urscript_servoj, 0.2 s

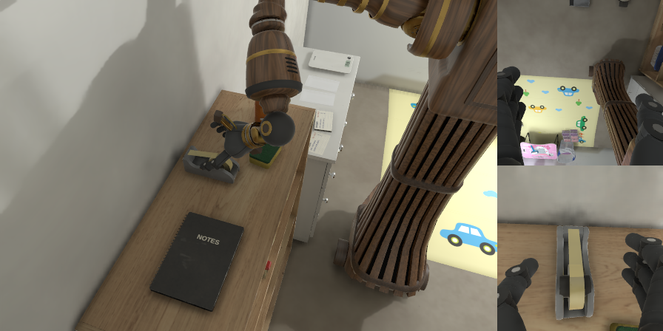R joints -33 106 110 -128 88 34, 404 -674 103, -14 -76 -64, -98 1 21, 100, tips 0 -59 145, 23 58 147, 0 58 147, -23 58 147. L joints 2 144 119 140 -68 107, 440 368 348, 1 1 -100, -1 -100 -1, 126, tips 0 76 145, 23 -74 147, 0 -74 147, -23 -74 147. Torso joints 934. Camera 983 -375 786, -61 -21 -76, -32 95 -1
servoj([-0.5778, 1.8462, 1.9218, -2.2312, 1.5391, 0.5889]) # right
rq_move(53) # right
set_thumb([0.000, -0.059, 0.145]) # right
set_index([0.023, 0.058, 0.147]) # right
set_middle([0.000, 0.058, 0.147]) # right
set_ring([-0.023, 0.058, 0.147]) # right
servoj([0.0396, 2.5125, 2.0720, 2.4470, -1.1841, 1.8744]) # left
rq_move(0) # left
set_thumb([0.000, 0.076, 0.145]) # left
set_index([0.023, -0.074, 0.147]) # left
set_middle([0.000, -0.074, 0.147]) # left
set_ring([-0.023, -0.074, 0.147]) # left
set_torso([0.934])

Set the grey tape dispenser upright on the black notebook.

servoj([-0.6151, 1.8728, 1.8827, -2.1523, 1.4451, 0.5864]) # right
rq_move(91) # right
set_thumb([0.000, -0.050, 0.145]) # right
set_index([0.023, 0.047, 0.147]) # right
set_middle([0.000, 0.047, 0.147]) # right
set_ring([-0.023, 0.047, 0.147]) # right
servoj([0.0384, 2.5128, 2.0713, 2.4468, -1.1838, 1.8739]) # left
